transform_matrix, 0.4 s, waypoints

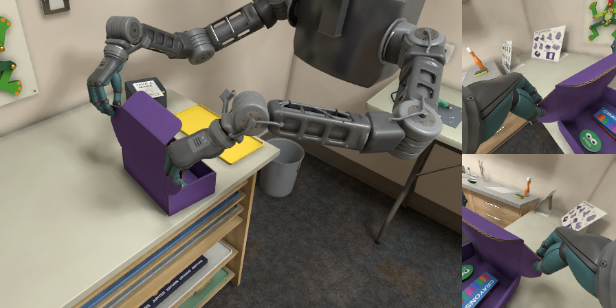R 700 -232 1002, 5 34 -94, 98 16 11, 0, tips 15 38 125, 21 55 126, 4 52 126, -13 51 121. L 710 70 1001, 2 -35 -94, -97 23 -10, 0, tips 15 -38 125, 21 -55 126, 4 -51 126, -13 -51 122. Base. Camera 1106 613 1577, -57 -55 -61, -73 67 8
right matrix: -0.191 0.980 0.047 0.700 0.925 0.164 0.342 -0.232 0.328 0.109 -0.938 1.002; gripper: 0.000; thumb: 0.015 0.038 0.125; index: 0.021 0.055 0.126; middle: 0.004 0.052 0.126; ring: -0.013 0.051 0.121
left matrix: -0.246 -0.969 0.015 0.710 -0.911 0.226 -0.345 0.070 0.331 -0.099 -0.938 1.001; gripper: 0.000; thumb: 0.015 -0.038 0.125; index: 0.021 -0.055 0.126; middle: 0.004 -0.051 0.126; ring: -0.013 -0.051 0.122
base: 0.000 0.000 0.000

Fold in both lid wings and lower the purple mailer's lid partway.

right matrix: -0.158 0.986 0.045 0.699 0.930 0.134 0.343 -0.232 0.333 0.096 -0.938 1.002; thumb: 0.019 0.073 0.107; index: 0.020 0.036 0.116; middle: 0.005 0.041 0.120; ring: -0.013 0.048 0.121
left matrix: -0.214 -0.977 0.016 0.709 -0.918 0.196 -0.346 0.070 0.335 -0.089 -0.938 1.000; thumb: 0.020 -0.071 0.107; index: 0.019 -0.033 0.116; middle: 0.005 -0.042 0.119; ring: -0.013 -0.047 0.122
